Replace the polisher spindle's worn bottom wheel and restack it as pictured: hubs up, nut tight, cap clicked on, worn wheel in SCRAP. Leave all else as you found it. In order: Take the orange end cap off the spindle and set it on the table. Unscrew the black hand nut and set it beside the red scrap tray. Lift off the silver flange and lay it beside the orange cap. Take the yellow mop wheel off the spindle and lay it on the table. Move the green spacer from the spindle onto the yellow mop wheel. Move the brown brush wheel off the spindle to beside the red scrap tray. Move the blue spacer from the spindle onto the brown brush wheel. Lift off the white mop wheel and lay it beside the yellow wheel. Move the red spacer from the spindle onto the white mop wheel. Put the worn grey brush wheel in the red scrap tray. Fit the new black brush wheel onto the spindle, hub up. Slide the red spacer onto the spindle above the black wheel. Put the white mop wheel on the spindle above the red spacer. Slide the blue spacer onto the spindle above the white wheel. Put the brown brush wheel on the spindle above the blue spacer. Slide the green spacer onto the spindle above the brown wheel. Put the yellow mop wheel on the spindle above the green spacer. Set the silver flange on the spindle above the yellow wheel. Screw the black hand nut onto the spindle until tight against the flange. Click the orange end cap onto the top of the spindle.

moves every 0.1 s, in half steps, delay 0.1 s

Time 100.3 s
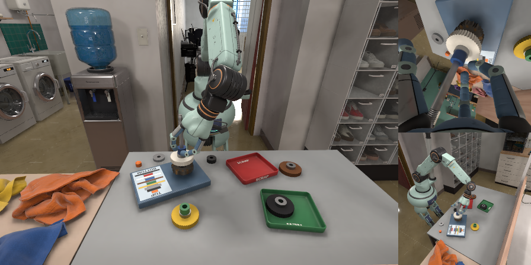C528 R486585388449585517478507403071t500401638i513508646m487508647e516480448

hold
hold
hold
Rt500506503i496497499m505497499
Rt500511506
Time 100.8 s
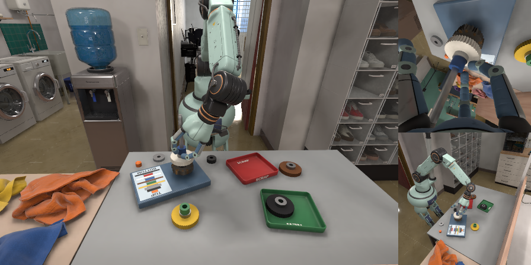C528 R486587389449584517478507403068t500403639i513508646m488507646e516481448

Rt500514507i496497499m505497499
Rt500514506i496497499m505497498
Rt500515506i495497499m505497498
Rt500515505i495497499
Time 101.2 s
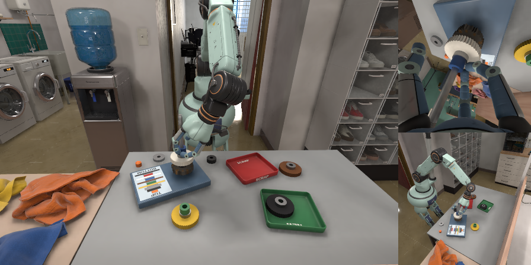C528 R486587389449585517478506403050t500418647i508504645m493504645e516481448

Rt500515504
Rt500515503
Rt500515502
Rt500515501
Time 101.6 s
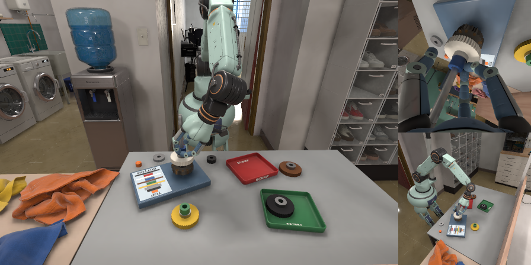C528 R486587389449585517478506403035t500438652i507503646m493503645e516481448

Rt500515501
Rt500515500
Rt500515499
Rt500515498
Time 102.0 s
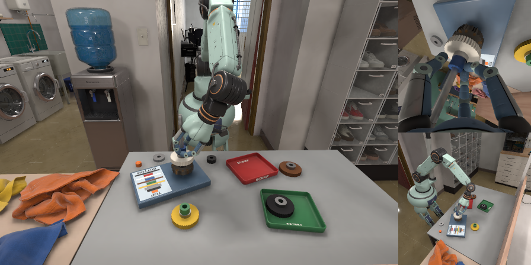C528 R486587389449585517478506403022t500457653i507503646m493503645e516481448

Rt500515497
Rt500515497m503499499
Rt500515496m505497498
Rt500515496m506496497
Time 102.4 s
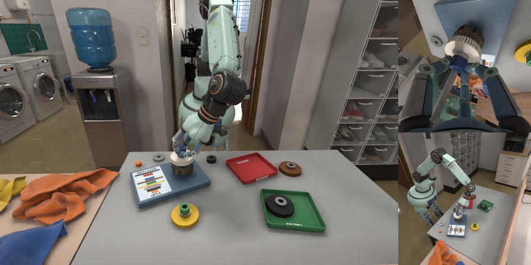C528 R486587389449584517478507403016t500467652i506504646m493505646e516481448

Rt500515496i496496497m507495496
Ri495494496m507493495
Ri494493495m506493495
R499496496i494492495
R500482498
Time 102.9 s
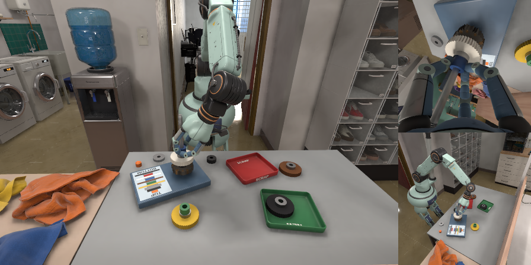C528 R486587389449584517478507403016t500468651i506504646m493504646e516481448

R502462498
R502438498i495494496
R500422498
R500430498
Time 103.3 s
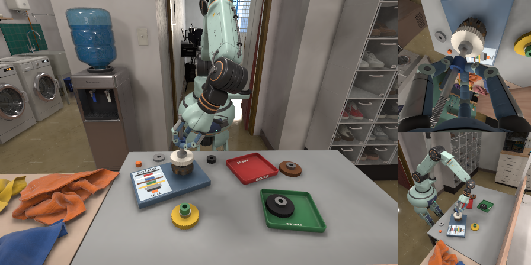C528 R486578389449585517478506403016t500468651i506504646m493504645e516478451

R500448498
R500464498i495493496
R500472498
R502470498
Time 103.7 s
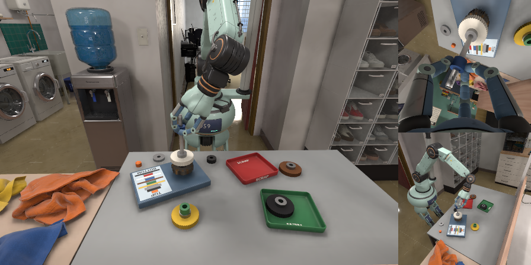C528 R486567389449585517478506403016t500468651i506504646m493504645e515473456

R502460498
R500440498
R500424498
R500430498
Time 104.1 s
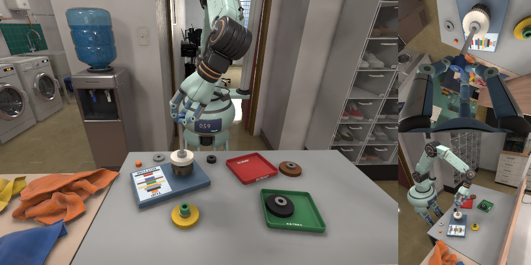C528 R486557389449585517478506403016t500468651i506504646m493504645e515471458

R500448498
R500472500502500500500
hold
hold
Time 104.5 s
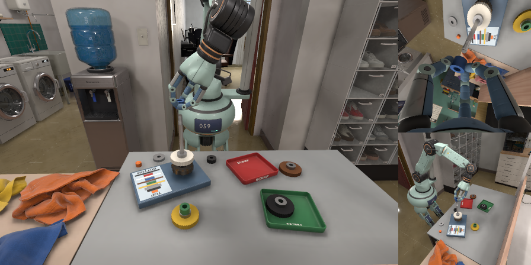C528 R486547389450585517478507403016t500468651i506505646m494505645e515468461

hold
R521512503
R543524506
R566536507
R580544509500500498500
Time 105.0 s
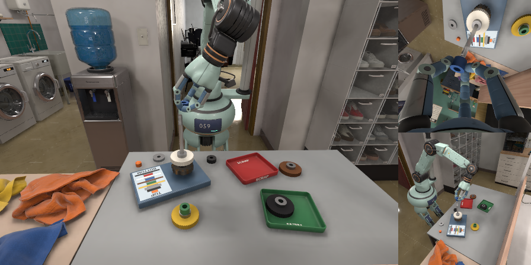C528 R491550390449584517478507403016t500468651i506505646m494505645e517469461

R588548510
R590548510
R590550512498500498500
R590550512
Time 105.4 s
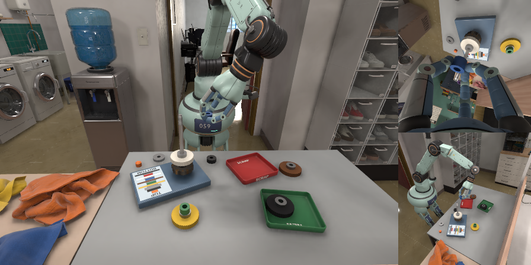C528 R509560391450585517478507403016t500468651i506505646m494505645e524471458

R592550511500500498500
R592550509
R590550512500500498500
R590550512
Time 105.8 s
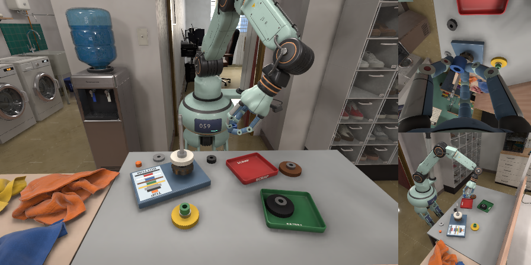C528 R532573394450585516479506403016t500468651i506505646m494505645e536478454

R590550512499500496500
R590550512
R592550509
R592550509
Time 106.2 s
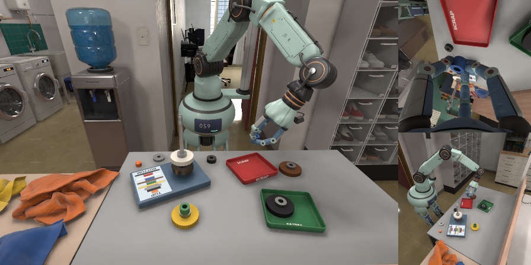C528 R549582396451586516479506402016t500468651i506505646m494505645e544484452

R592550511
R588548512
R588550512497500496500
R582546511
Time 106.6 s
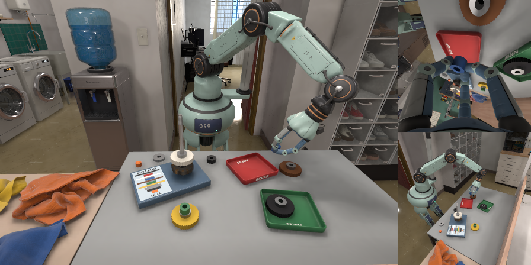C528 R569593398451586516479506402016t500468651i506505646m494505645e556496449

R566536507500500498500
R547526506
R523514503
hold
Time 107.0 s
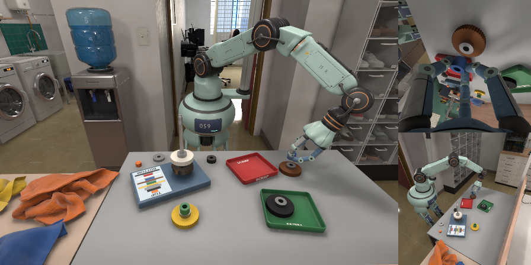C528 R584601400452586516479506403016t500468651i506505646m494505645e564506449

hold
hold
R498514498
R497530496500500502500
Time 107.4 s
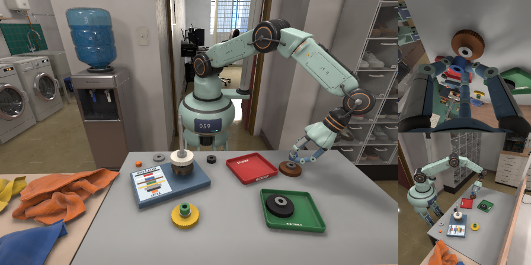C528 R585602400452587516479506402016t500468651i506505646m494505645e565507449

R497530496
R500522498
R500512500
R500504500
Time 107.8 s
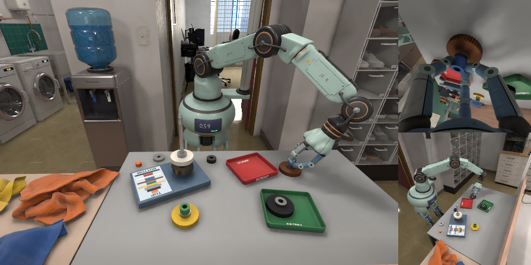C528 R584607400452586516479506403016t500468651i506505646m494505645e566511448

hold
hold
Rt500493500i504502500m496502500
Rt500487501
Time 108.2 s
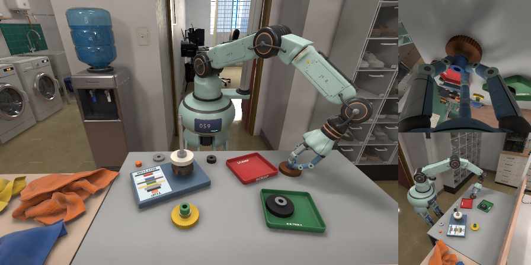C528 R584608400452586516479506402016t500468651i506505646m493505645e566511448

Rt500487501
Rt500487500i504502500m496502500
Rt500487500i504502501m496502501
Rt500487499m497501501
